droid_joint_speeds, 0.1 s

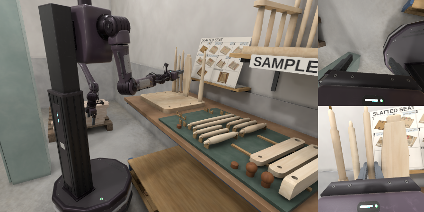R joints 3 5 -12 90 33 8 4, 648 -282 983, 92 -33 22, -33 -94 0, 19. L joints 44 43 -124 93 -34 -44 119, 188 269 574, -1 23 -97, -29 -93 -22, 110. Torso joints 741. Base. Camera -567 -951 1162, 77 55 -32, 59 -80 3

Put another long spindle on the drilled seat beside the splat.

[0.00, 0.00, 0.01, -0.05, -0.01, 0.05, 0.03, 1.00, 0.00, 0.00, 0.00, 0.00, 0.00, 0.00, 0.00, 0.00, 0.000, 0.000, 0.000, 0.00]
